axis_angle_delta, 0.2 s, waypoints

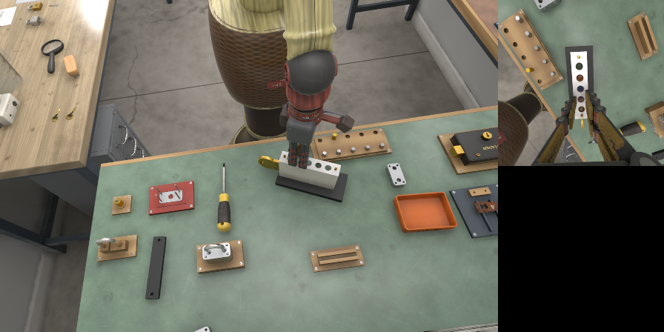R 535 -6 113, 0 0 -100, 88 -47 0, 19. Base. Camera 902 -130 753, -50 0 -87, 15 98 -9

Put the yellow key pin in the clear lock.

position: 0.0 0.0 0.0; rotation: 0.25 -0.38 0.89 0.6
base: 0.1 -0.1 0.0
